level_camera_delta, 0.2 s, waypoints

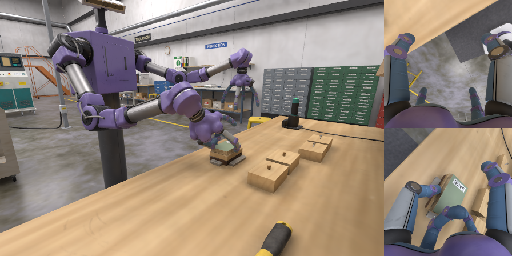R 116 262 722, 53 73 43, 68 -7 -73, 80, tips 0 -37 179, 110 0 179, 0 63 180, 26 0 114. L 301 159 1227, 2 99 15, -43 15 -89, 195, tips 0 110 179, 110 0 179, 0 -110 179, -110 0 179. Camera 321, 0 26 97, 100 0 0

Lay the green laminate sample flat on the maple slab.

R500497500500500500499t500500500i500500500m500499499r500500501 L500500500
